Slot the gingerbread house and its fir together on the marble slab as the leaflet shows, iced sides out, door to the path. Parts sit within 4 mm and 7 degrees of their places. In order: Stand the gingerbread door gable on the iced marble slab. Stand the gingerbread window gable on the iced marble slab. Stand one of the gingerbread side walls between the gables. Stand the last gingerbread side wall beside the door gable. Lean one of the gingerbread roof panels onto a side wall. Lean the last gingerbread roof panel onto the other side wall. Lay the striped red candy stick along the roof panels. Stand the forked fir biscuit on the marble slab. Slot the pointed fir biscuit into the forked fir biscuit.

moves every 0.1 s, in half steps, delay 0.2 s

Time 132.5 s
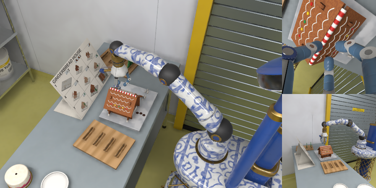C548 R480770513505600499539499592025t500479647i518510646m482510646e536699458

hold
B500499500
B503494500
B507484500
B512474500
B515465500
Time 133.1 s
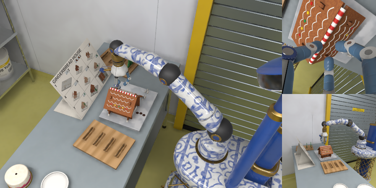C548 R480770514505600499539499592025t500479647i518510646m482510646e536699459

B519457500
B522449500
B525443499
B526439499
B527437500
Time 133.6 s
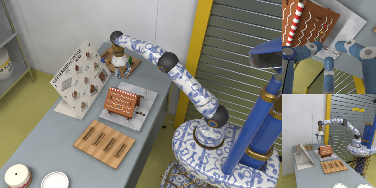C548 R480770535505600499539499592025t500479647i518510646m482510646e535699481

B528437500
B528438500
B526440500
B524444500
B522451499
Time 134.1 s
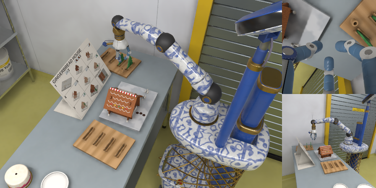C548 R479770571505600499539499592025t500479647i518510646m482510646e535699516

B519458499
B514467500
B510476500
B506487500
hold
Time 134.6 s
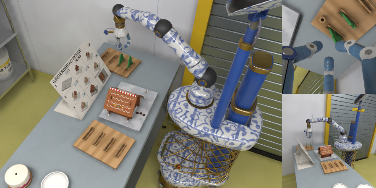C548 R479770598505600499540499592025t500479647i518510646m482510646e535699543

hold
hold
hold
hold
hold
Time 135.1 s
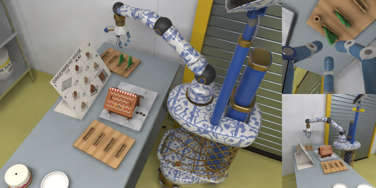C548 R479770602505600499540499592025t500479647i518510646m482510646e535699547

R498506504500484500500t500495500i504502500m495503500
R496514509499464502500t500491500i508505500m492505500
R491524516497442503500
R489530519497426503500m495503500
R488534523498418504500
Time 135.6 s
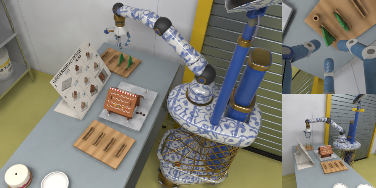C548 R479772603505600499523500597036t500473647i522513646m478513646e535700548

R488534523498414504500t500499500
R490536524498412504500i501500500
R488538523498412504500
R489540521498418504500
R489542519498426504500
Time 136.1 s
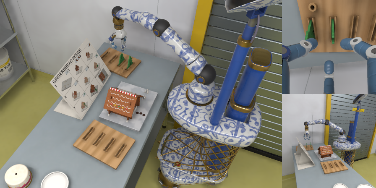C548 R476781609503600500449502586044t500470647i526515647m474515646e534707555

R494542515500446504500
R497538507501468503500
R499522502502486501500
R499508502500496500500
hold
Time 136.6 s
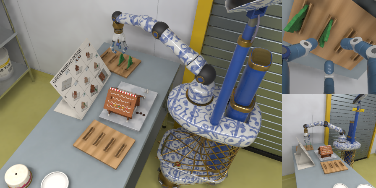C548 R474792612501600500414501551044t500470647i526515647m474515646e533715560

R500498500500500500500
hold
hold
R506516502500502500500t500506500i495497500m504497500
R512534503i491495500m509495500
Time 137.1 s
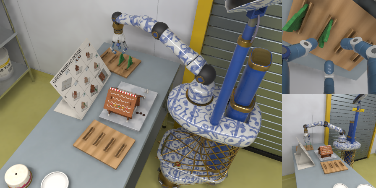C548 R474792613501600500413501550044t500470647i526515647m474515646e533715560

R512546503500502500500t500506500i494497500
R506550502t500506500i495497500m504498500
R502552501t500503499i498499499m502499499
R502550501t500506498i493496497m505497497
R502542501t500501500i499499500m501499500
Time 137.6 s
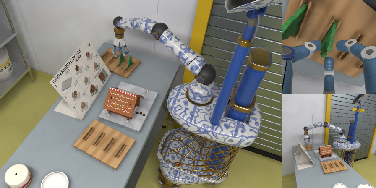C548 R475802613502600500414501551028t500478647i519511647m482511647e533717561

R500536500t500504499i496497499m504497499
R500520500t500505498i495497498m506497498
R500506500t500500501i500500501m499500500
Ri503502502m497502502
Rt500499502i502501502m498501502
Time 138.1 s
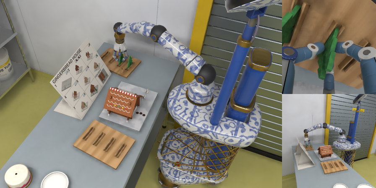C548 R475811613501600500414501551015t500484645i513507645m487507644e532721562

Rt500504501i497499501m501499502
Rt500505500i496498500m504498500
Rt500506500i495498500m504498500
Rt500506500i495497500m505497500
Rt500501500
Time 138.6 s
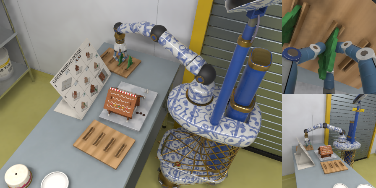C548 R475811613501600500414501551014t500485647i513508647m486508647e532721562

Rt500500499i495496499m500500499
Ri494496499m499500499
Ri494496499
Ri495496499
Rt500505498i496496497m504497498
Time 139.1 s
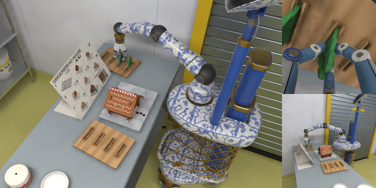C548 R475811613501600500414501551010t500485647i508506648m488507646e532721562

Rt500509496i492494494m509495496
hold
hold
R500476500m504497498
R500450500
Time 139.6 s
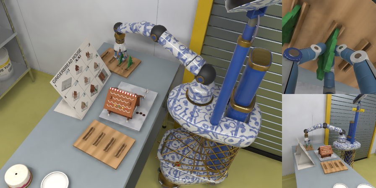C548 R476811613501600500414501551004t500486647i505505646m492505645e532721562

R500420500m504496498
R502402496
R507390490
R515394476i494493495
R529424447498498499500
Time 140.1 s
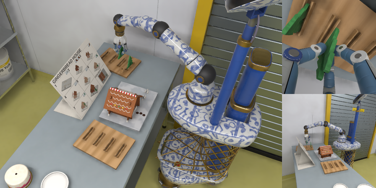C548 R476793613501600500414501551004t500487647i505505646m492505645e534714560

R544458419498494499500
R553494403499494497500
R554518399497494497500
R553530401497494497500i495493496
R555532402497494497500
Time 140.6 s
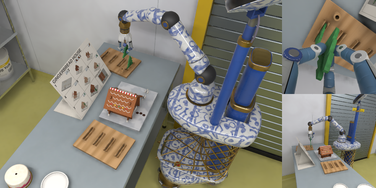C548 R486781595501600500412501548004t500486647i505505646m492505645e543692549

R556532400497494497500
R555532402499494497500
R553532401499494497500
R553532401497496497500
R555534402497496497500
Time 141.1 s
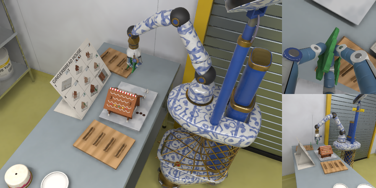C548 R500789569502600500410502543004t500486647i505505646m492505645e552679536

R554536404496494498500
R549538412496494498500
R542540422499496497500
R530536445499498497500
R518530468498498499500
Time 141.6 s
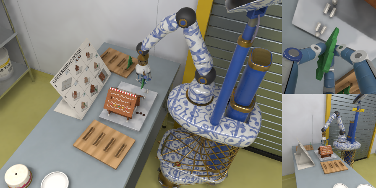C548 R513799545504600498408504539004t500486647i505505646m492505645e558673527

R507518488
Ri496492496m503496497
hold
hold
Ri493495495m505497497
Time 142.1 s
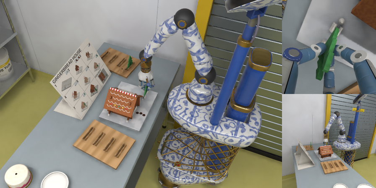C548 R516805538504600498408505538004t500486647i506505646m492505645e556674525

R500500500
R498504499501500498500
R496508498501502498500
R494508498501502498500
R494508498501502498500
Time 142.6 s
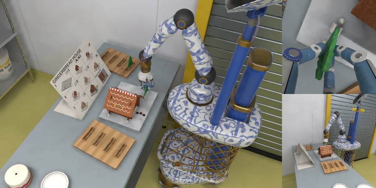C548 R516805538505600498408505538004t500487647i505505646m492505645e555674525

R494508498502502496500
R496510498
R498510499
R498510499
R498510499
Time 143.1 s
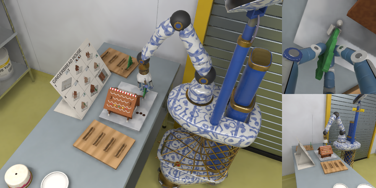C548 R515808538507600499408507540004t500487647i505505646m492505645e552676525

R500510500
R500510500
R500508500
R500506500
R500506500
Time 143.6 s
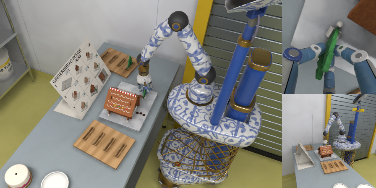C548 R515811538507600499408507540004t500487647i505505646m492505645e549677526

R500506500
R500500500
hold
hold
hold
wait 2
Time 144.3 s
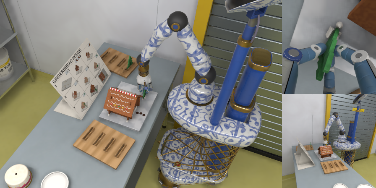C548 R515811538507600499408507540004t500487647i505505646m492506645e549678526

Ri494494496m504497498
Rt500504498i498497498m501498499
Rt500498499i506501500m495502501
Rt500493500i512504501m490504502
Rt500493500i513505501m490505502
Rt500494500i511505501
Rt500498500i504502500
Rm499500500
hold
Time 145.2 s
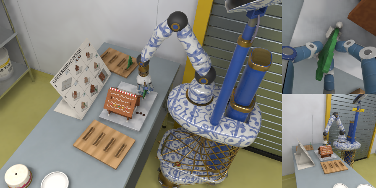C548 R515811538507600499408507540025t500479646i518510646m483510647e549678526

hold
hold
R500474500
R499446502
R499416508
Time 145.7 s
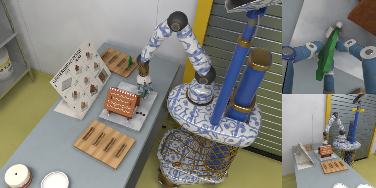C548 R515811538507600499408507540026t500479646i518510646m482510647e549678526

R494402519498498499500t500497500i503502500m497502500
R479414554498492499500t500491500i508505500m492505500
R466440590499488502500t500491500
R457466614501484503500
R457480621501484503500
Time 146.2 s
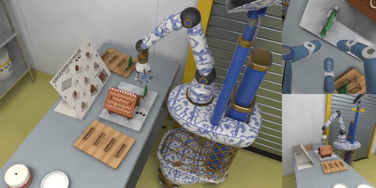C548 R512790545506600498407506536035t500474646i522513646m478513646e562671523

R456486623501484503500
R453488624500484504500
R453490624502484505500
R457492621502484505500
R458496613502484505500
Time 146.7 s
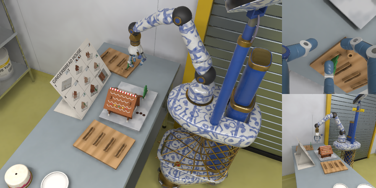C548 R500784577504600498403504522044t500470646i526515646m474515647e555677536

R463504602503486503500
R473514573503490503500
R484520543
R493514521
R497506507502498501500
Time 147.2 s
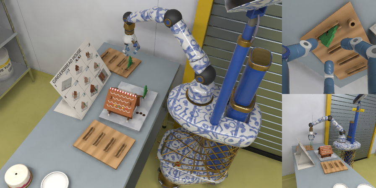C548 R491785602502600499401502511044t500470646i526515646m474515647e547691552

hold
hold
R501522498t500502500i498499500m502499500
R501542498t500504500i496498500m504498500
R500548500t500504500
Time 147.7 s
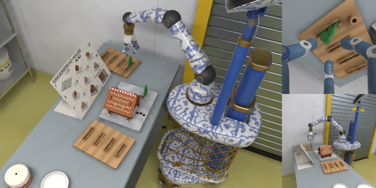C548 R491787603501600500401501510044t500470646i526515646m474515647e546693553

R502540501t500504500i496498500m504498500
R502524501t500504500i496498500m504497500
Rt500504500i496498500m504497500
Rt500501500i499499500m501499500
Rt500504499i495497498m506497498
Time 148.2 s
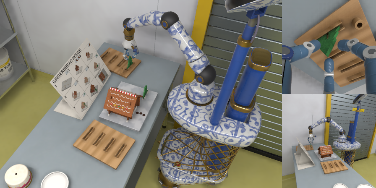C548 R491797603501600500401501510032t500476646i521512646m479512647e544696555

Rt500502500i499499500m502499500
Rt500504500i497498500m504498500
Rt500503501i498499501m503499501
Rt500504501i497498501m504498501
Rt500504500i497498500m504498500
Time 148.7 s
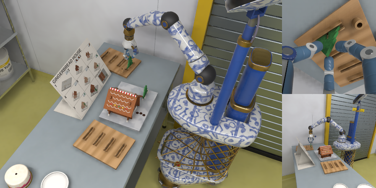C548 R491796603501600500401501510023t500480646i517510646m483509646e544696555

Rt500505500i496498500m505497500
Rt500506500i496497500m505497500
Rt500505500i496498500m505497500
Rt500505500i496497500m505497500
Rt500500499i495497500m501499499
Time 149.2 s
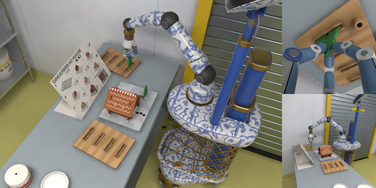C548 R491796603501600500401501510010t500487647i513507647m489506647e544696555

hold
Rt500500499i495497500
Rt500504499i498499499m505497498
Rt500507498i496498497m509495496
Rt500506498i497499497m508495497
Rm506495497
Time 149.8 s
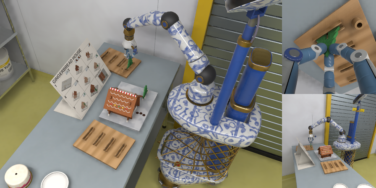C548 R491796603501600500401501510006t500488647i508504647m490506647e544696555

Ri497498498
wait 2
R501478498m506494496
R504456491500506500500
R514448462500524500500
R525452432498542499500
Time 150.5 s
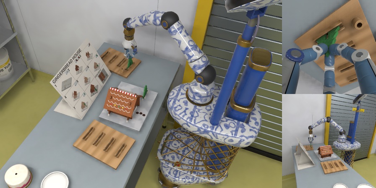C548 R491795603501600500401501510004t500489647i508504646m492506647e544696555

R532458409498556499500t500506497i496498498
R538464401496562498500m507493496
R537466398496564498500
R537466398497566497500
R540466397495566496500m507493495
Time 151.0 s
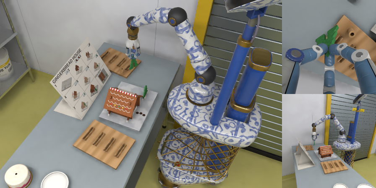C548 R497783585500600499412501547003t500489647i507504646m492506647e552681541

R540466397495566496500
R538468397495566496500
R538472397495564496500
R537478403495560496500
R533486412497556497500
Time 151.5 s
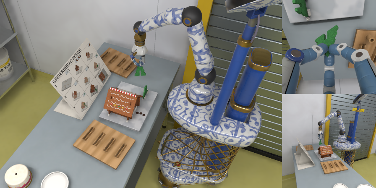C548 R507775559500600497453503588003t500489647i507504646m492506647e565669523

R523498436497542497500
R515510461497526497500
R508510482
hold
Rm506492495
